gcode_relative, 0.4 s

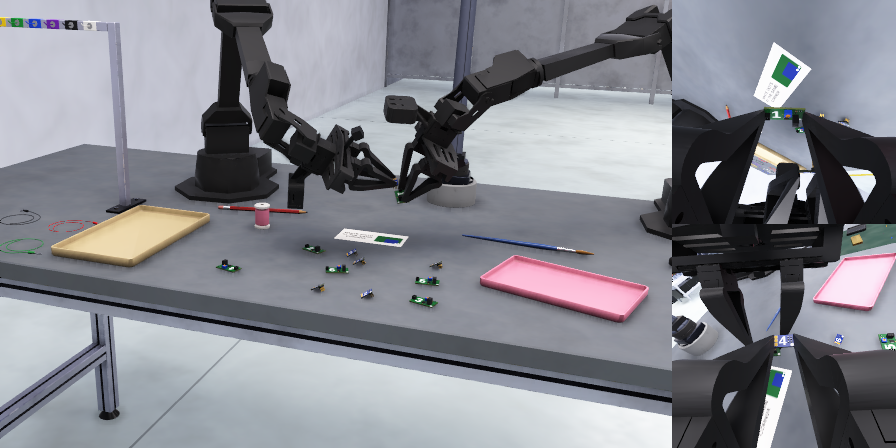R 353 -80 123, -38 81 -44, 92 27 -29, 17. L 313 -57 100, -11 -53 -84, 90 30 -31, 34. Camera 1492 97 413, -93 -21 -30, -23 97 2

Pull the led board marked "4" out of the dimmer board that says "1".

T1 G91 G1 X22.6 Y-26.8 Z-21.8 A-0.8 B-12.2 C1.8 S6.9
T2 G91 G1 X19.1 Y-0.4 Z-22.7 A-1.9 B-7.3 C-13.3 S23.9
